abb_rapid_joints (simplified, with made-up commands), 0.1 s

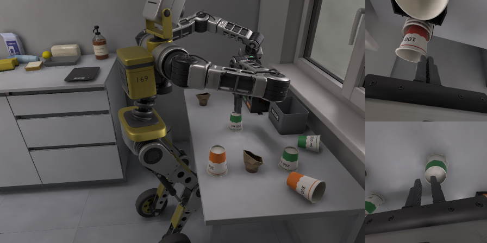R joints 81 40 -90 123 -98 97 -82, 335 -144 850, -4 -14 -99, 26 95 -14, 20. L joints 103 6 -117 65 -100 96 -55, 576 150 935, 24 60 -77, -94 35 -2, 3. Torso joints 353. Base. Camera -296 -1024 1431, 33 79 -51, 92 -40 -4
T_ROB_R: MoveAbsJ [80.6,40.1,-90.5,122.8,-98.3,96.5,-81.8], v10, fine, tool0;
T_ROB_R: g_MoveTo 20.1;
T_ROB_L: MoveAbsJ [103.5,5.9,-116.8,64.6,-99.9,95.8,-54.7], v10, fine, tool0;
T_ROB_L: g_MoveTo 3.3;
Set_torso [353.4];
Set_base [0.0,0.0,0.0];

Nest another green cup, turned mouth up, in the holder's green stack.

T_ROB_R: MoveAbsJ [79.1,40.4,-91.7,122.5,-100.6,95.2,-82.1], v100, fine, tool0;
T_ROB_L: MoveAbsJ [101.0,5.2,-117.8,63.9,-100.9,94.4,-53.5], v150, fine, tool0;
T_ROB_L: g_MoveTo 0.0;
Set_base [-0.1,0.0,0.0];
